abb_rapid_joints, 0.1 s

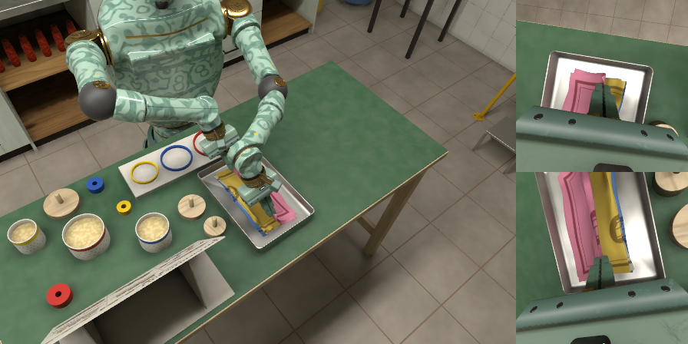R joints 115 9 -116 108 -129 63 -95, 480 46 908, 38 23 -89, 16 -97 -18, 2. L joints 85 2 -70 55 75 -109 -91, 681 76 910, 40 23 -89, 15 -97 -18, 2. Torso joints 273. Base. Camera 1190 -278 1905, -52 31 -80, 45 89 5
T_ROB_R: MoveAbsJ [115.4,8.7,-116.2,108.1,-128.6,63.4,-94.6], vmax, fine, tool0;
T_ROB_R: g_MoveTo 1.9;
T_ROB_L: MoveAbsJ [84.7,2.4,-70.3,54.9,75.1,-109.5,-90.8], vmax, fine, tool0;
T_ROB_L: g_MoveTo 2.0;
Set_torso [273.0];
Set_base [0.0,0.0,0.0];

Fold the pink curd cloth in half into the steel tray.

T_ROB_R: MoveAbsJ [114.1,10.4,-116.7,109.1,-130.8,61.8,-93.1], vmax, fine, tool0;
T_ROB_R: g_MoveTo 0.0;
T_ROB_L: MoveAbsJ [84.6,0.2,-71.3,51.6,73.6,-108.2,-91.8], vmax, fine, tool0;
T_ROB_L: g_MoveTo 0.0;
